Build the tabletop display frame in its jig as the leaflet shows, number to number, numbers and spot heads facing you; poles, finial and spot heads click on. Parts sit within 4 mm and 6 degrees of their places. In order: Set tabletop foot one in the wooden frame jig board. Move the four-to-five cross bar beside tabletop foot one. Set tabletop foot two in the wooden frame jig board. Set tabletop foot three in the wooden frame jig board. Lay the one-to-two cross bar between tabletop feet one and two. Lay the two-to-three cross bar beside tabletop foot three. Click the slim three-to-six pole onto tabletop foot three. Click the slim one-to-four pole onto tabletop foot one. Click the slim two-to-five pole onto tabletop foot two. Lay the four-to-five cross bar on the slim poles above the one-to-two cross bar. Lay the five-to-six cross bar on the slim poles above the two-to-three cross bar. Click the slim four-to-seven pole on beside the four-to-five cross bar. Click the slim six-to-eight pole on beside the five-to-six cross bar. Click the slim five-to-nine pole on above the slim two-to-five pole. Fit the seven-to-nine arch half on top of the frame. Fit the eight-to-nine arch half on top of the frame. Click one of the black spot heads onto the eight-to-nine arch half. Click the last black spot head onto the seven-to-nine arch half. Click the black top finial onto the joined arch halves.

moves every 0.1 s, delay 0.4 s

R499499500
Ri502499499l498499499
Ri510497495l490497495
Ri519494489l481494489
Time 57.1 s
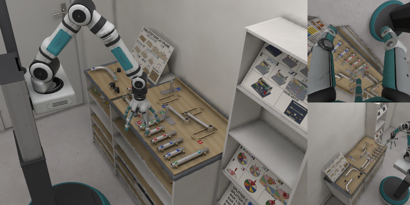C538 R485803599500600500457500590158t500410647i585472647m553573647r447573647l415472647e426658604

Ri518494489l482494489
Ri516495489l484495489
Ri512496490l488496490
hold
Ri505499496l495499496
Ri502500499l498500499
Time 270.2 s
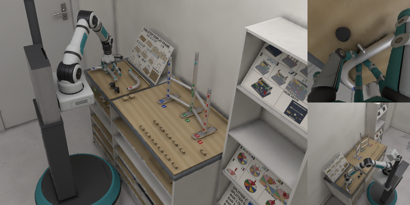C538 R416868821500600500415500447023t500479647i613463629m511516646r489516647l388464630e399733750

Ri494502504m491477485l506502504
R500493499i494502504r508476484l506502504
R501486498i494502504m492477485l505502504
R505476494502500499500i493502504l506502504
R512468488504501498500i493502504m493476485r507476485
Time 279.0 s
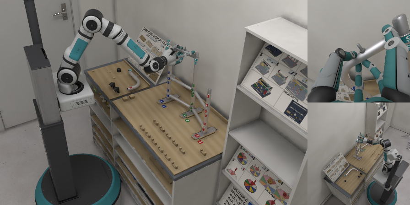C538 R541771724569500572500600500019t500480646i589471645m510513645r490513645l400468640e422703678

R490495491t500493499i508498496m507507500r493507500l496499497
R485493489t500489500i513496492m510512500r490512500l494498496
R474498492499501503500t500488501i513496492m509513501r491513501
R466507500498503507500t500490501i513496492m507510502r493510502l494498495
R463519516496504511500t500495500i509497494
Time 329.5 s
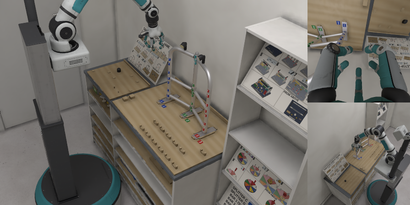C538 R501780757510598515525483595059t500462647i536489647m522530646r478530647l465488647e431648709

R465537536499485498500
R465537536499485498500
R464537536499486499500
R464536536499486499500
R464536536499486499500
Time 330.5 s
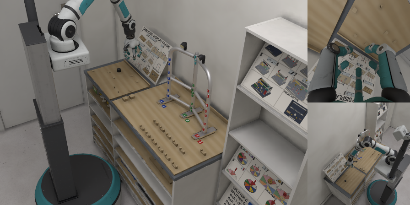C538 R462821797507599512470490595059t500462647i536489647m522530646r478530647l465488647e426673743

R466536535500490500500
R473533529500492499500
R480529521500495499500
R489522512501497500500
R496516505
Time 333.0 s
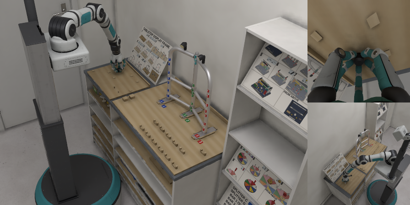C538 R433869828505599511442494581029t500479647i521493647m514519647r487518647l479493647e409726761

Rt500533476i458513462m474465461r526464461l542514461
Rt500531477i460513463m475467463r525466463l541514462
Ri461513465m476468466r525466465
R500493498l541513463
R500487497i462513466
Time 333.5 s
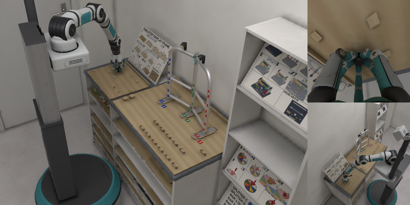C538 R433869828505599511442494581023t500481646i518494646m512515646r488516646l481494646e409726761

R504481492500501500500
R509475484500502500500
R516468472500503501500
R522464461500505501500
R526463454500506500500
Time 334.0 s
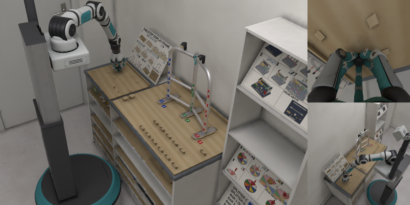C538 R434865827506599511442494581022t500481645i517494645m512515646r489516646l481495646e410723761

R527463451499506500500
R528463451499506500500t500530478m475468466r524465464l542512462
R528463452499507500500
R528463452499508501500
R528463452499508501500
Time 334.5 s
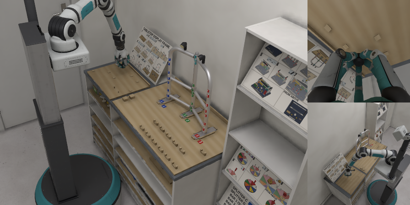C538 R446846807506599511450494586022t500482645i517494645m512515646r489516646l481495646e420695755

R528463451499508500500
R528463451499508500500
R528463451499509500500
R528464452499509500500
R529464452500509500500
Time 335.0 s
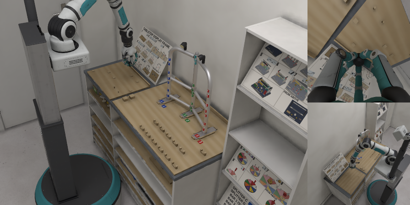C538 R461828784506599510461494592022t500481645i517494645m512515646r488516646l482493646e428677743

R529463452500509500500
R528463451499509500500i462513467m475469466l541514462
R528463451499510500500
R528463452499510500500
R529463452499509500500
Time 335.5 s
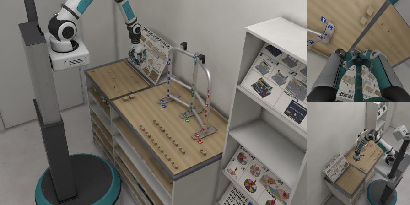C538 R478807756508599508478493597022t500481645i517494645m511515646r488516646l482493646e433656719

R529463451499509500500
R529463451499509500500
R528463452500509500500
R528464452500509500500
R528464452499509500500
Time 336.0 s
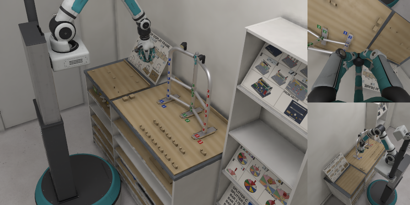C538 R492789733509599507494494600022t500482645i517494645m511515645r488516646l482493646e432646704

R528463451499509500500t499530478i462512467r524465464l541515461
R529463452500509499500
R529464453500508500500
R534465458499508500500
R541467467499508499500
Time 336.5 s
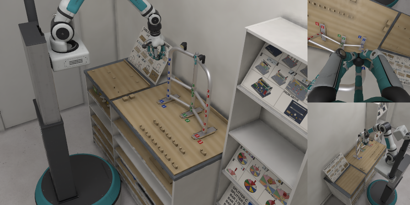C538 R510768705510599505512494599022t500482645i517494645m511515645r488516646l482493646e427639687

R548476486500507499500
R552485505500506500500
R552493519500506500500
R549497526500506499500
R544500527500505499500
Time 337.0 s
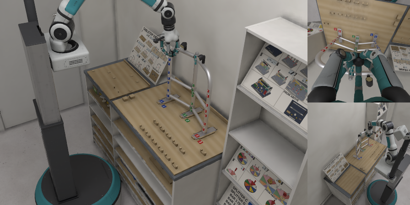C538 R531751687511599504527493596022t500482645i517494645m511515645r488516646l482494646e433642680

R539501525500504499500
R531504520500503499500
R523506514
R513509508500501499500t499530478i463512468l541516461
R505511503
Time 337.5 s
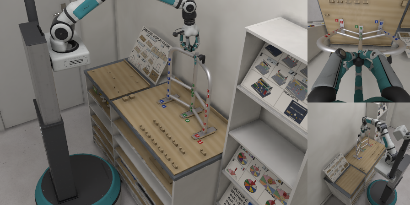C538 R554750698511599502535494593022t500482645i517494645m511515645r488516646l482494646e448657685

R500507500
hold
R499499499
R499499500500500499500
hold
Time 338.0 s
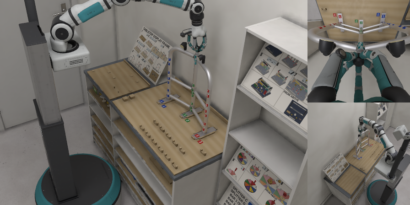C538 R563754704511599502538494592022t500482645i517494645m511515646r488516646l482494646e457670689

hold
hold
hold
R498499499
hold
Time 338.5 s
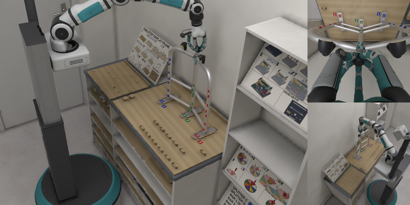C538 R563754704512599502538494592022t500482645i517494645m511515646r488516646l482494646e457670689

Rt499530478i463511469m475469467r523464464l541516460
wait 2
R498500501
R498502502499500500500
R498503503498499501500
R498504502
R499505501t499530478l541517460
R499505499t499530478
R499505499t499530478i464511470
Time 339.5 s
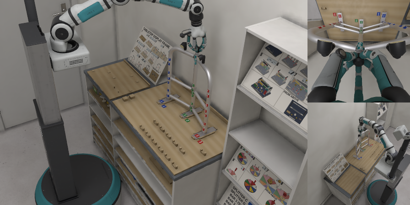C538 R563755705512599501538495592022t500482645i517494645m511515646r488516646l482494646e457671689

R498505499t499530479
R498505500t499530479
R499504500t499530478
R499505500t499530478
R498505499t499530478
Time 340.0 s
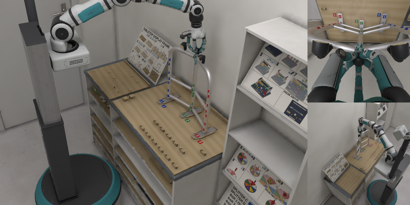C538 R563758705511599500537496593022t500482645i517494645m511515646r488516646l482494646e458672690

R498507499t499530479
R499499500t499530479
Rt499530479i464511471
Rt499530479
Rt499530479
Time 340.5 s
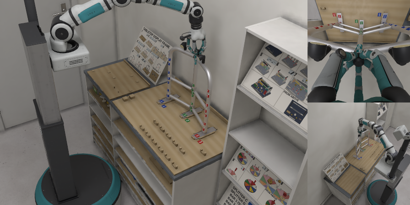C538 R563760705512599500537496593022t500482645i517494645m511515645r488516646l482494646e458672690

Rt499530479
Rt499530479
Rt499521487i475508483m482478481r517474479l530513477
R498499499t500505498i493502497m495494497r504493497l508503496
R498499498t500499500i500500501m500500501r500500501l500500501
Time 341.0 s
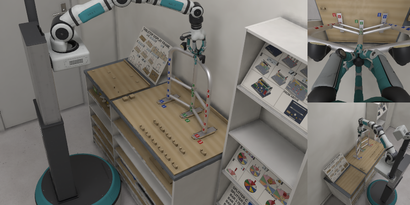C538 R563760705511599500537496593022t500482645i517494645m511515646r488516646l482494646e458672690

Ri500500499m500500499r499500500l499500500
Rt500500499i500500499m500500499r500500499
R499498499t500500499i500500499m500500499r500500499l500500499
R497495499t500497499i503499499m502502499r499502499l498499499
R493492497t500492500i508498500m505507500r496506499l492498499
R489490494t500488501i513497500m507511500r493510499l488496499
R483487490t500487501i514496501m508511501r491512499l486496500
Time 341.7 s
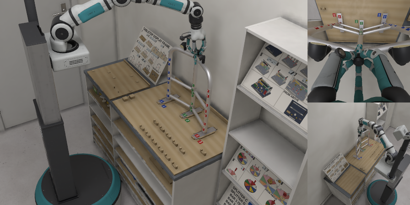C538 R563760705511599500537496593027t500479646i519493646m513517646r487518647l479493647e458672690

R476483486t500487501i513496501m507510501r490514499l488496501
R470478483t500488501i512496501m507509501r493510501l489497501
R465475480t500488500i511496500m507509500r495508501l490497500
R461475478t500489500i511496500m507510500r495506501l489497500
R461477478r497504500
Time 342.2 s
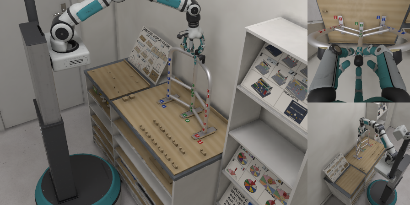C538 R556754701511599500537496593057t500464646i533489646m521529647r477531646l465489646e452662688

R466483480
R472489484l498499500
R481495489
R488498493i501500500
R494499496
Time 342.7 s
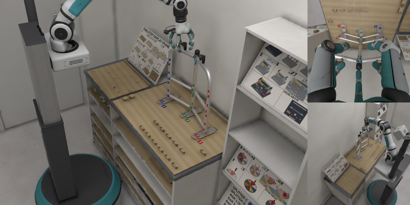C538 R539743691512599500537495593083t500450647i546485646m529540647r471540646l453485646e438646683

hold
hold
hold
hold
hold
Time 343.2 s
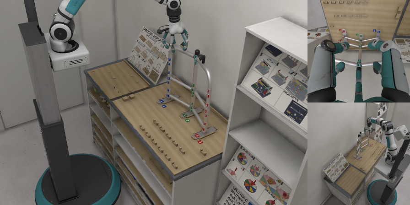C538 R532741687511599500537496593085t500449647i548484646m530541647r471540646l452485646e430641681

hold
hold
hold
hold
hold
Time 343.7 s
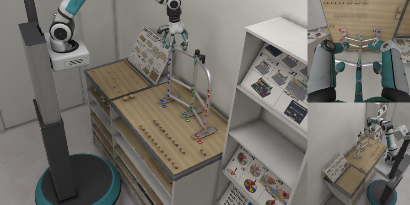C538 R532741687511599500537496593085t500449647i548484646m530541647r471540646l452485646e431641681

hold
hold
hold
hold
hold
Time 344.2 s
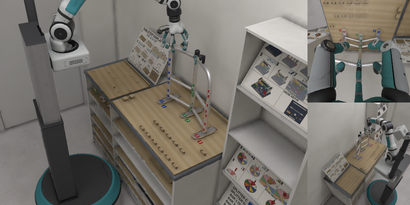C538 R532741687511599500537496593085t500449647i548484646m530541647r471540646l452485646e431641681

done
